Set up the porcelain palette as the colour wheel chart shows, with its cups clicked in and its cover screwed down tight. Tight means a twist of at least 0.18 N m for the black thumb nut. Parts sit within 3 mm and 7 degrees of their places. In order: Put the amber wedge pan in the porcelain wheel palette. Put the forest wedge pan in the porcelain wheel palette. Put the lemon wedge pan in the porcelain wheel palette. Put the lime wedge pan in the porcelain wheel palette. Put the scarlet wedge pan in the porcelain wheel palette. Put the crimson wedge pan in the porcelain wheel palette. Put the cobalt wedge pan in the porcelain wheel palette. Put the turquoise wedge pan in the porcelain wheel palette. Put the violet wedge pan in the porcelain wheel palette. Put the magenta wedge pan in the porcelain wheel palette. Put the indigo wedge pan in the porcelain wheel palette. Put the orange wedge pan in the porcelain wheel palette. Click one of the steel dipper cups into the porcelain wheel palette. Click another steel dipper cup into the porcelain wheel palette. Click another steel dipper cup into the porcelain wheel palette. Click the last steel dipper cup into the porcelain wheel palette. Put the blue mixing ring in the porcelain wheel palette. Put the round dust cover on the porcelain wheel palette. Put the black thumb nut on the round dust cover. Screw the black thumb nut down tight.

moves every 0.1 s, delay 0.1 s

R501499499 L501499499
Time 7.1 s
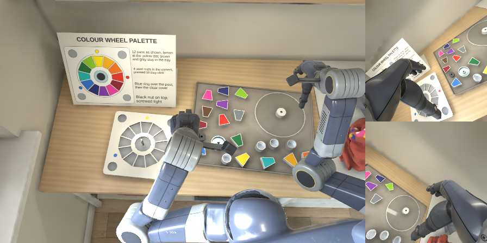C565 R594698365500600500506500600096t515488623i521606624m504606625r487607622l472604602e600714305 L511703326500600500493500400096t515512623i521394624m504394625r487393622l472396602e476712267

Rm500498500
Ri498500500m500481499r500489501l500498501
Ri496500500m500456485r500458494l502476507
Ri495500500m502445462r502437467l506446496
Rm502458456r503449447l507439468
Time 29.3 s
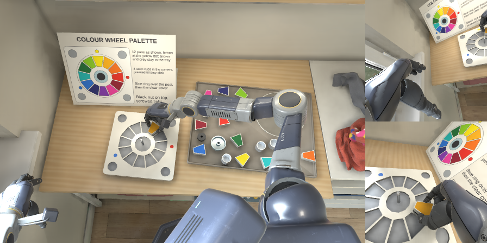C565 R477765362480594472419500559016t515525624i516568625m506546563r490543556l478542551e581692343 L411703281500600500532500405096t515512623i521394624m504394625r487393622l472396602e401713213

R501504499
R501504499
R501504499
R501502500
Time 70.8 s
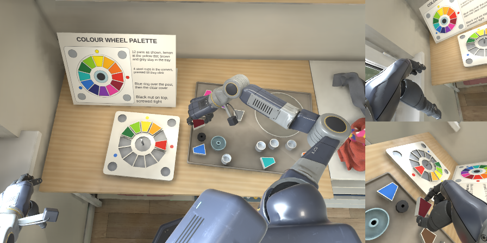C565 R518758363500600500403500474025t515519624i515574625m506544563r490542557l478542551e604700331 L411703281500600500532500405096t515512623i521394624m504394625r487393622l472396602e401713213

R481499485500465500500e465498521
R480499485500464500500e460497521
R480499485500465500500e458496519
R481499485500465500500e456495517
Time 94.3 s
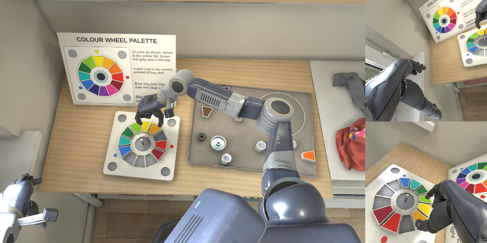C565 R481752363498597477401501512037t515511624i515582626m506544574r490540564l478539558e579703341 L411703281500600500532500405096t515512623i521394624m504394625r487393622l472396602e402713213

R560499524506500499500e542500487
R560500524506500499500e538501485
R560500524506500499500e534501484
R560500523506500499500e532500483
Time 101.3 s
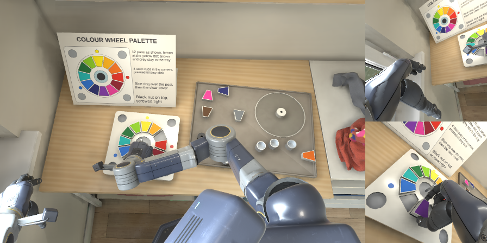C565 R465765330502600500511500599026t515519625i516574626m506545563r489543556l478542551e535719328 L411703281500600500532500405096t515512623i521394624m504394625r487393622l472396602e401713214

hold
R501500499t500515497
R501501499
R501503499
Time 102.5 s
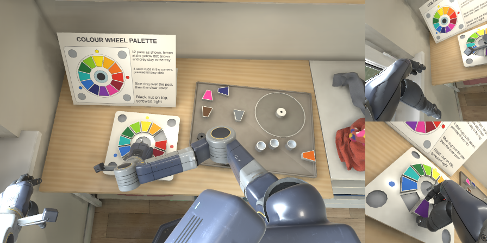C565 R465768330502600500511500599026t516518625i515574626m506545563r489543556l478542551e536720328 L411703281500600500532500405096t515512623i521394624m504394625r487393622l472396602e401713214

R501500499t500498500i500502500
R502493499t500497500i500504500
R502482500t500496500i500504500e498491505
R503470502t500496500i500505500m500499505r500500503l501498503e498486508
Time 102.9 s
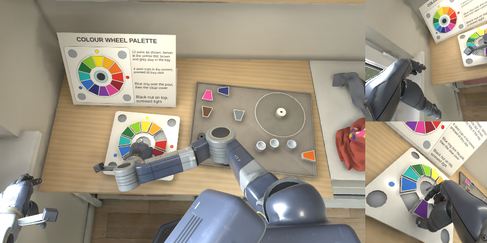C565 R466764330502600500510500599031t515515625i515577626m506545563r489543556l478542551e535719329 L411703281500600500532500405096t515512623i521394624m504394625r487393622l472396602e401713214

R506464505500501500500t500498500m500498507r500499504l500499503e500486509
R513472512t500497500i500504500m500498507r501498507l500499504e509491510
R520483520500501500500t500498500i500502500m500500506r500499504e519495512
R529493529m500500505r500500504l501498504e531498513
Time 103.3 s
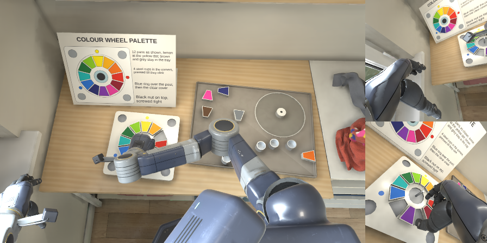C565 R469753334502600500511500599035t515512625i515582626m506543570r490541561l478541555e537715332 L411703281500600500532500405096t515512623i521394624m504394625r487393622l472396602e402713214

R536498536500501501500r500500502e541500512
R540499541500502501500r500500502l501499503e545501509
R542499543r500500502e547500507
R543499544500501500500r500500502e547498504
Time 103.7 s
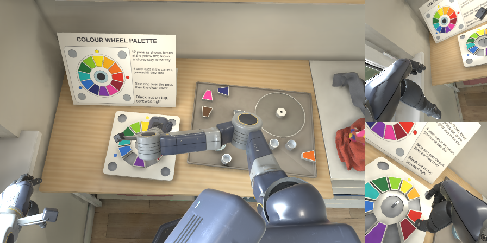C565 R484752350501600499514501599037t515511625i515582626m506543574r490541564l479539558e554715337 L411703281500600500532500405096t515512623i521394624m504394625r487393622l472396602e401713214

R543500545500502500500l500500501e546497501
R543500544501502500500r500499501e543496498
R544500544501502500500e540497495
R544499544e537496494
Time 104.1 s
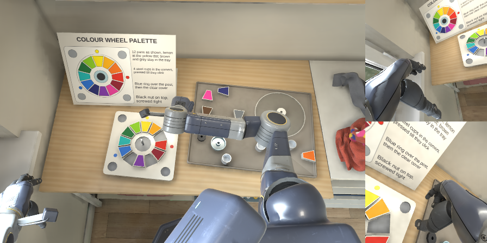C565 R505752372501600499516500599037t515511625i515582626m506543574r490540566l478539560e578713337 L411703281500600500532500405096t515512623i521394624m504394625r487393622l472396602e402713213

R543502544500502501500e533496493
R541510543e527499491
R539519540501501501500e522502490
R533523533501501500500
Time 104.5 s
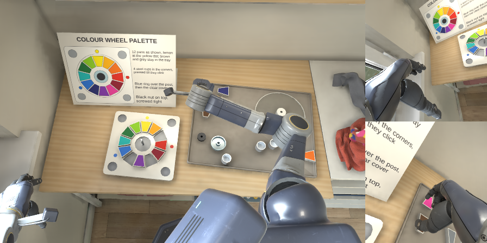C565 R523757391500600499518501598037t515511625i515582626m506543574r490540566l478539560e590713333 L411703281500600500532500405096t515512623i521394624m504394625r487393622l472396602e402713213

R526522526501501500500
R517517516501501500500
R509510508
R504504503
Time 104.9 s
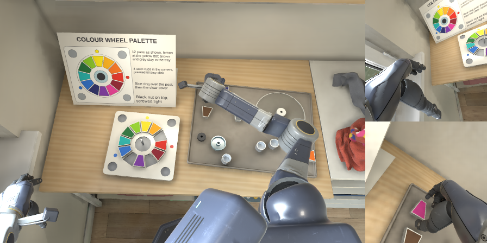C565 R531764399500600500519500598037t515511625i515582626m506543574r490540566l478539560e593715331 L411703281500600500532500405096t515512623i521394624m504394625r487393622l472396602e402713213

hold
hold
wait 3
R499500499
hold
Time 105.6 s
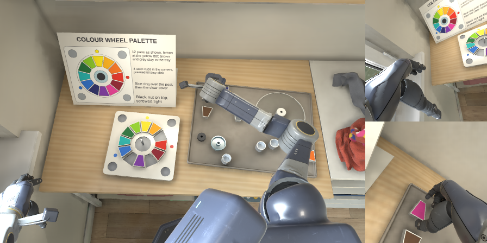C565 R531765400500600500519500598037t515511625i515582626m506543574r490540566l478539560e593715330 L411703281500600500532500405096t515512623i521394624m504394625r487393622l472396602e402713213

hold
hold
R501501499
R501503499
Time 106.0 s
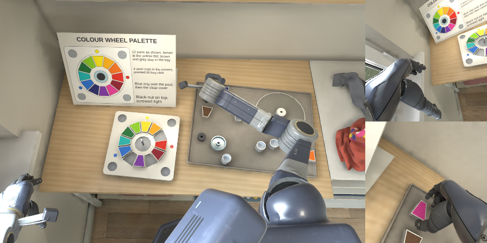C565 R531765400500600500519500598037t515511625i515582626m506543574r490540566l478539560e593715330 L411703281500600500532500405096t515512623i521394624m504394625r487393622l472396602e402713213

R501507499
R501509499t500504500i500496500
R500508499t500511500i500490500
R500505500t500504500i501496500r500500499
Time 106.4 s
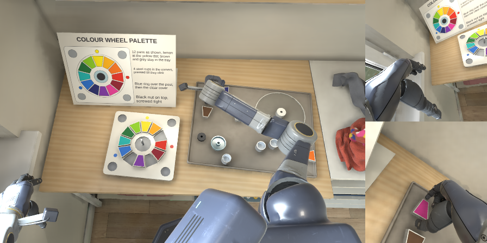C565 R531768399500600500519500598031t515515625i515578626m506543574r490540566l478539560e592717330 L411703281500600500532500405096t515512623i521394624m504394625r487393622l472396602e402713213

Ri500498500
Rt500501499i500497499
Rt500508499i500490499m500500499r500500499l501500499
Rt500513498i501486498m500500497r500500497l501500497
R501499499t501514498i502485498
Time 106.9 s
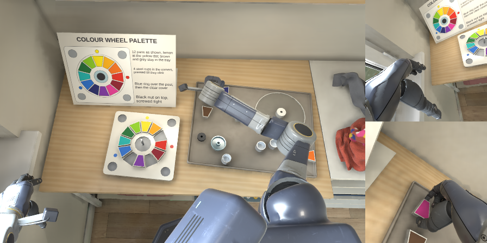C565 R531769400500600500519500598026t515518624i515574625m506543573r490540565l479539559e592717330 L411703281500600500532500405096t515512623i521394624m504394625r487393622l472396602e402713213

Rt501516497i502485497m500500497r500500497l501500497
Rm500500497r500500497l501501497
Rm500500497
Rm500500497r500500497l500500498
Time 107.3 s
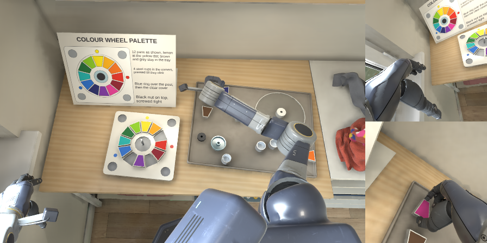C565 R531769400500600500519500598025t515518624i515573626m506543569r490540561l479539555e592717330 L411703281500600500532500405096t515512623i521394624m504394625r487393622l472396602e402713213

R501498499m500500497r500501497l500500498
R501492499
R501484500m500500497r500501498l500501498e502492504
R500478499e502488506
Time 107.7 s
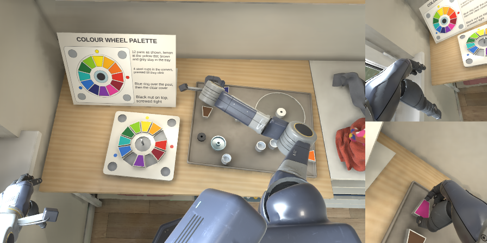C565 R531767400500600500519500598025t515518624i515573626m506543566r490541558l479540553e593716330 L411703281500600500532500405096t515512623i521394624m504394625r487393622l472396602e402713213

R499476498
R495483493500498501500m500501498r500501499l500501499
R489493486500496500500
R482498477500495500500
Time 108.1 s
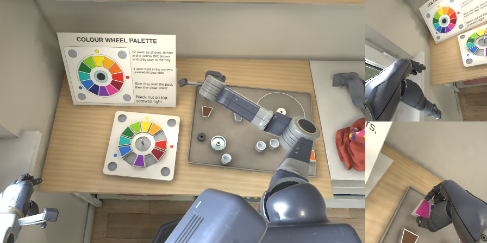C565 R530759398500600500518500598025t515518624i515573626m506544564r490541557l479541552e593713331 L411703281500600500532500405096t515512623i521394624m504394625r487393622l472396602e402713213

R475499469500493500500m500501500r499501499e495503501
R468500461500490500500e493503502
R464500455499489500500e489505502
R461500452499488500500e484506503
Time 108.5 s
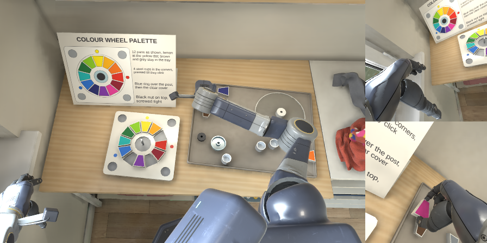C565 R517759383500600500505500600026t515518624i515573626m506545563r490542556l478541551e590715332 L411703281500600500532500405096t515512623i521394624m504394625r487393622l472396602e402713213

R460499452500488500500e480505505
R460500452500488500500e477505506
R461500452500488500500e473504506
R461500452499488500500e470504505
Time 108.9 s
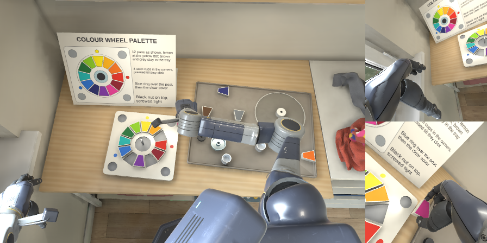C565 R502759365500600500489500599026t515518624i515573626m506545563r490542556l478541551e583717333 L411703281500600500532500405096t515512623i521394624m504394625r487393622l472396602e402713213

R461499452499488500500e467503505
R462499454500488500500e465502504
R465499457500489500500e465502502
R472500464500491501500e470501500
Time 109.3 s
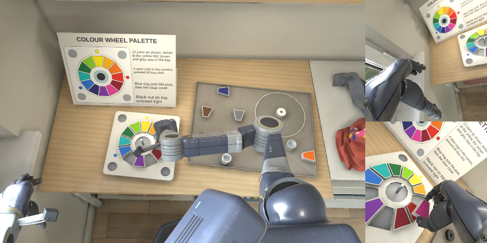C565 R484759345500600500471500596026t515518624i515573626m506545563r490542556l478541551e569718335 L411703281500600500532500405096t515512623i521394624m504394625r487393622l472396602e402713213

R478501472500493501500
R486505483499495500500
R493509490
R498511495500499501500
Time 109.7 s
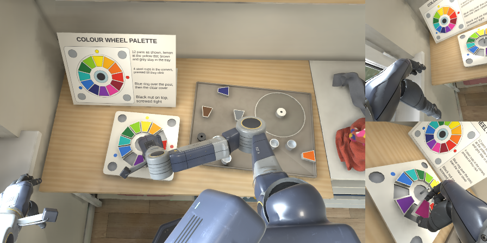C565 R474760332500600500461500592026t515518624i515573626m506545563r490542556l478541551e558719335 L411703281500600500533500405096t515512623i521394624m504394625r487393622l472396602e401713214

R500511498
R502507500
R502504500t502515498r500501500
hold
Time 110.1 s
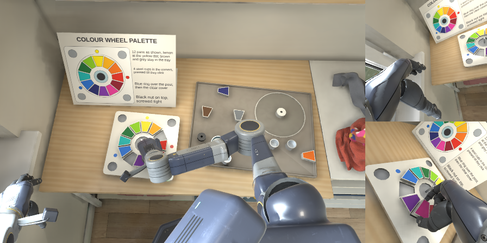C565 R473765331500600500460500592026t515518624i515573626m506545563r490542556l478541551e558721333 L411703281500600500532500405096t515512623i521394624m504394625r487393622l472396602e401713214

hold
hold
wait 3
R502499500
hold
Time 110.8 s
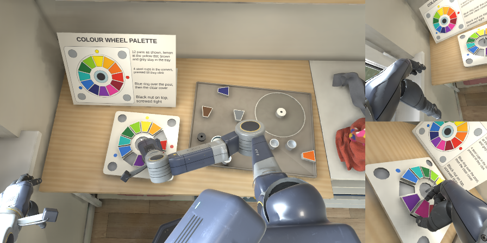C565 R473765331500600500460500592026t516518625i515573626m506545563r490543556l478541551e558721333 L411703281500600500532500405096t515512623i521394624m504394625r487393622l472396602e401713214

hold
R501500499
hold
R501500499500499500500
R502501499500498500500
R502503500
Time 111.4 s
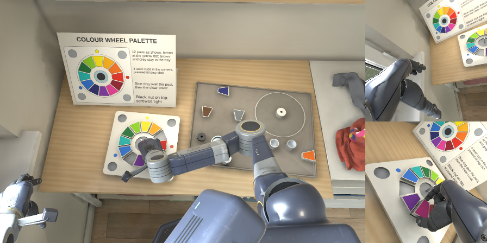C565 R474765331500600500459500591026t516518625i515573626m506545563r490543556l478541551e559721333 L411703281500600500532500405096t515512623i521394624m504394625r487393622l472396602e401713214

R501505500
R501505499
R501504499
hold
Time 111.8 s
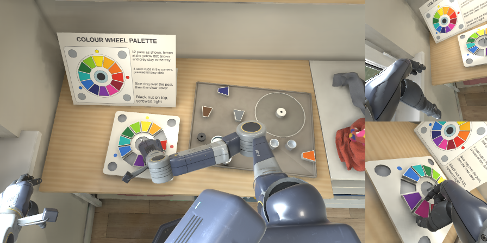C565 R474768331500600500459500591026t516518625i515573625m506545563r490543556l478541551e560722333 L411703281500600500532500405096t515512623i521394624m504394625r487393622l472396602e401713214

hold
R501501499t500512498i501489498
Rt500504500i500496500
Rt500499500i500501500
Rt500498500i500502500
R502496500t500497500i500503500
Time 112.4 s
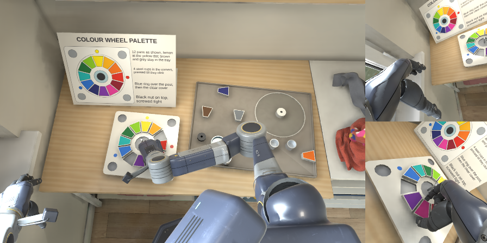C565 R474768331500600500459500591028t516516625i515574626m506545563r490543556l478541551e560722333 L411703281500600500532500405096t515512623i521394624m504394625r487393622l472396602e401713214

R502489500t500496500i500504500e498493504
R501483500t500496500i500506500m500499505r500498503l500500503
R502482500500501500500t500498500m500500506r500497504l500499503
R507488505500505500500m500500506r500498506l501498506
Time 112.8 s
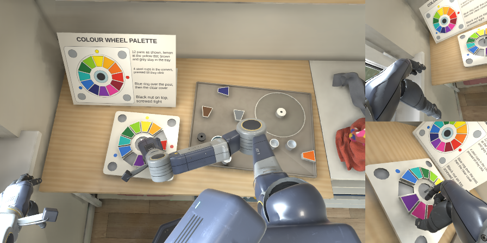C565 R474762332500600500459500591035t516512625i515580626m506544567r490541559l478541553e559720334 L411703281500600500532500405096t515512623i521394624m504394625r487393622l472396602e402713213

R513494512500510500500t499499500i500502500m500500506
R522498521500517500500m500499505l500500503
R530500529500523500500m500499504r500500502l500500502e513503499
R537500536500529500500r500500502l500500502e515502499
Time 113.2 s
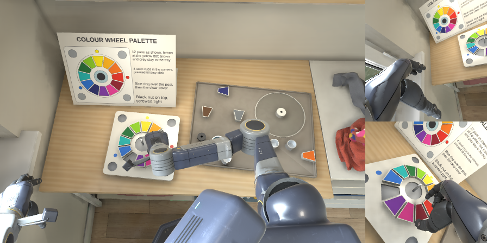C565 R481760338500600500477500597036t515512625i515582626m506544573r490540563l478540557e561721334 L411703281500600500532500405096t515512623i521394624m504394625r487393622l472396602e402713213

R542499540500534500500r500500502e514503497
R544500542500536500500r500500502e513504496
R544500543500536499500e510503497
R544499544500536499500e507501499
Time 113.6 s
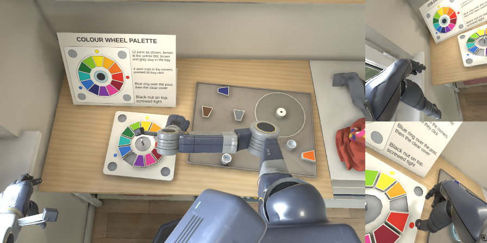C565 R498761356499600499528501596036t515511625i515582626m506544574r490540565l478539559e568722333 L411703281500600500532500405096t515512623i521394624m504394625r487393622l472396602e402713213

R545499544501536499500e505499501
R545500543501536500500e503497502
R545500543500536500500e500494504
R544500543500536500500e496490507
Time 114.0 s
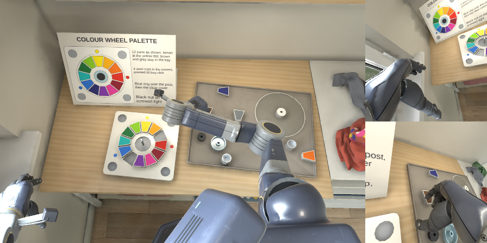C565 R520761378499600499578501562036t515511625i515582626m506544574r490540566l478539559e571721333 L411703281500600500532500405096t515512623i521394624m504394625r487393622l472396602e401713213

R544500543501536499500
R543503541501535499500
R540506539500533500500
R533507533501527500500
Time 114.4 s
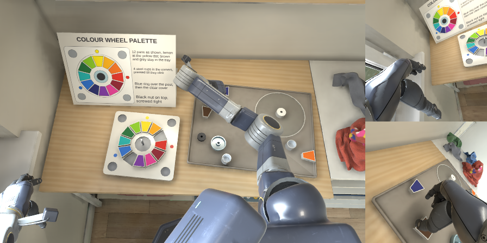C565 R536762394500600499598500520036t515511625i515582626m506544574r490540566l478539559e568717336 L411703281500600500532500405096t515512623i521394624m504394625r487393622l472396602e402713213

R526507525501521500500
R518505516501514500500
R511502509501508499500
R505500504
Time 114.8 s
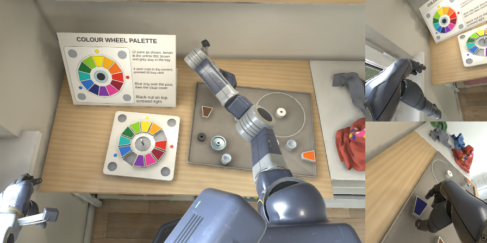C565 R546765404499600499600500491036t515511625i515582626m506544574r490540566l478539559e561710340 L411703281500600500532500405096t515512623i521394624m504394625r487393622l472396602e402713213

hold
R501500499
hold
hold
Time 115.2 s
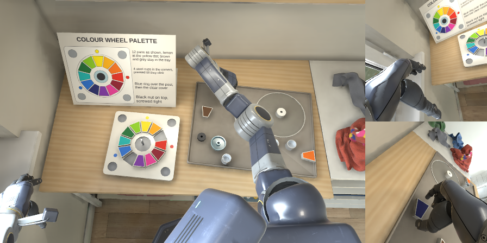C565 R547765405500600500600500490036t515511625i515582626m506544574r490540566l478539559e559709340 L411703281500600500532500405096t515512623i521394624m504394625r487393622l472396602e402713213

hold
R501501499
R501504499
R501507499
R501509498500500501500t500503500i500496500
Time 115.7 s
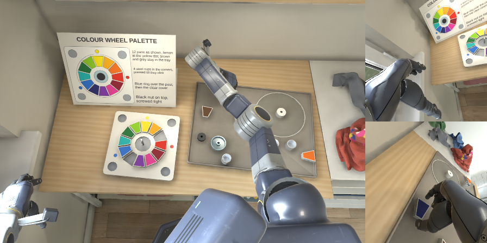C565 R547767405500600500600500490036t515511625i515582626m506544574r490540566l478539559e559710340 L411703281500600500532500405096t515512623i521394624m504394625r487393622l472396602e402713213

R501508499t500510500i500490500
R501505499t500504500i500496500
Ri500498500
Rt500501499i500497499
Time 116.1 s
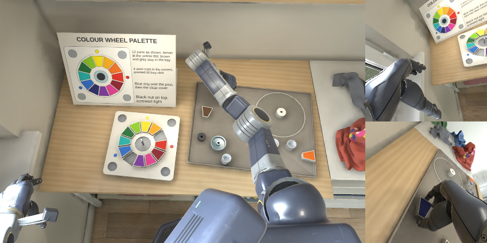C565 R547769405500600500600500490028t515517625i515576626m506544574r490540566l478539559e558710340 L411703281500600500532500405096t515512623i521394624m504394625r487393622l472396602e402713213

Rt501508499i501490499m500500499r500500499l501500499
Rt501513498i501486498m500500497r500500497l501500497
Rt501515497i502485497
Rt501516497i502485497m500500497r500500497
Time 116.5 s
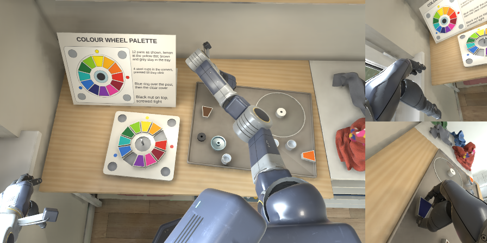C565 R547769405500600500600500490025t515518624i515573625m506544572r490540563l479539557e558710340 L411703281500600500532500405096t515512623i521394624m504394625r487393622l472396602e402713213

Rm500500497r500500497l501500498
Rm500500497l501500498
Rm500500497r500500497l500500498
R501498499m500500497l500500498
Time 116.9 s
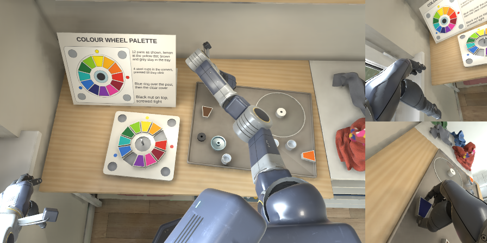C565 R547769405500600500600500490025t515518624i516573625m506544568r490540560l479540555e558710340 L411703281500600500532500405096t515512623i521394624m504394625r487393622l472396602e402713213

R501490499i501485497m500500497r500501497l500500498
R500480498500499500500
R496468495500494500500m500500497r500501498l500501498e513493504
R492462492500488500500
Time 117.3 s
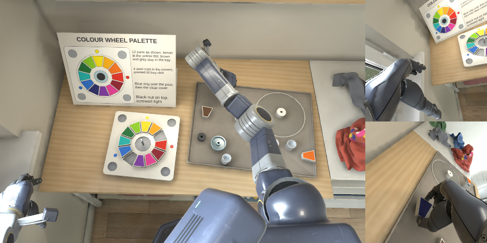C565 R546763404500600500600500492025t515518624i515573625m506544565r490541558l479540553e560710340 L411703281500600500532500405096t515512623i521394624m504394625r487393622l472396602e402713213

R487467488500481500500
R482478484499475500500m500501499r500501499l500501499
R477490480499469500500
R475497478500465500500e520512492
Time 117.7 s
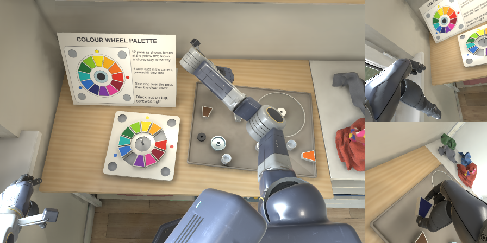C565 R538751398500600500595500530025t515518624i515573625m506544563r490542556l478541551e570712339 L411703281500600500532500405096t515512623i521394624m504394625r487393622l472396602e402713213

R474499477500464500500r499502499l500501500e520510492
R473499477500463500500e518507493
R473500478500463500500e517506493
R473500477499463501500e516505494
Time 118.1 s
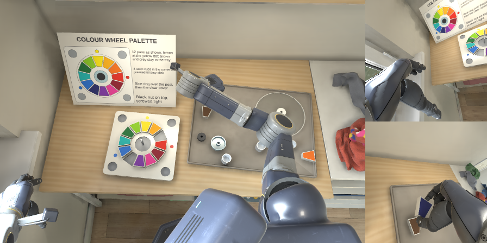C565 R528751389500600500570499572026t515518624i515573625m506545563r490543556l478542551e577715336 L411703281500600500532500405096t515512623i521394624m504394625r487393622l472396602e402713213

R473499477499464501500e515504494
R473499478500464500500e514502495
R473500478500463500500e514500495
R474500477500463501500e514499495
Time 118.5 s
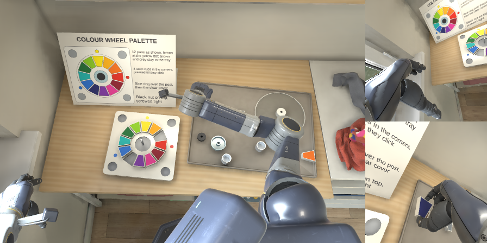C565 R514751378501600500515500599026t515518624i515573625m506545563r490543556l478542551e585716333 L411703281500600500532500405096t515512623i521394624m504394625r487393622l472396602e402713213

R474499477500463501500e513498496
R473499478499463501500e510497498
R473499478499464501500e507496500
R473499478500464501500e505495501
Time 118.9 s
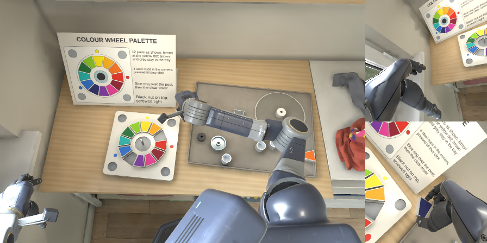C565 R503751370501600500466501594026t515518624i515573625m506545563r490543556l478542551e588715332 L411703281500600500532500405096t515512623i521394624m504394625r487393622l472396602e402713213

R474500478500463501500e503493503
R474499478500463501500
R473499478500464500500
R473499478500463500500
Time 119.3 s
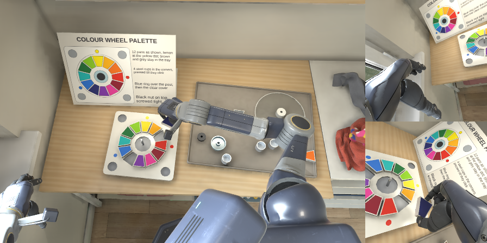C565 R491751360501600500422500562026t515518624i515573625m506545563r490543556l478542551e590713334 L411703281500600500532500405096t515512623i521394624m504394625r487393622l472396602e401713214

R473499479499463501500
R473499479499463501500e480491510
R473499478500463501500e474492510
R473499478500463501500e469495509
